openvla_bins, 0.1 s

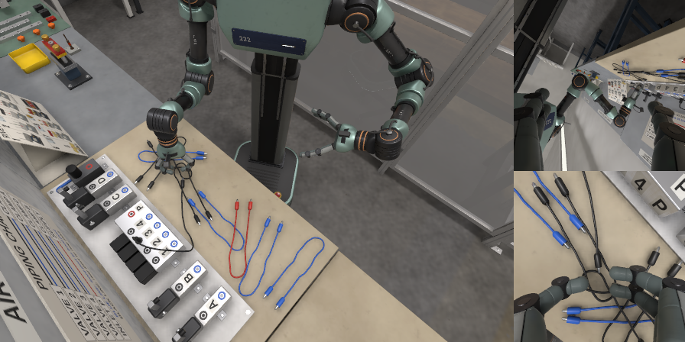R -285 1 1003, -3 64 77, -100 4 -7, 24, tips 0 -22 129, 12 20 130, -12 20 131. L 175 -123 909, -84 -20 50, -31 94 -14, 126, tips 0 75 145, 12 -74 147, -12 -74 147. Base. Camera 1780, 2 -51 -86

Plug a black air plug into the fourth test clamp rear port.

129 128 128 128 128 128 49 128 128 128 128 128 128 128 128 128 128 128 128 128 128 128 255 128 128 128 128 128 128 128 128 128 128 128 128
